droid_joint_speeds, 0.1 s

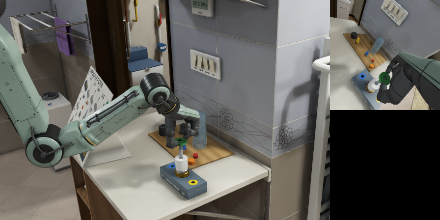R joints 22 8 112 24 -90 -36, 565 -94 157, 0 0 -100, 94 34 0, 20, tips 22 28 129, 23 82 130, 8 54 76, -14 52 67. Torso joints 788. Base. Camera 6 -1056 753, 43 81 -39, 87 -49 -7

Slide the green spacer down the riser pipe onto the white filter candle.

[-0.01, -0.08, -0.17, 0.00, 0.23, -0.09, 0.95, 0.000, 0.000, 0.000, 0.000, 0.000, 0.000, 0.000, 0.000, 0.000, 0.000, 0.000, 0.000, 0.000, 0.000, 0.000, 0.00]
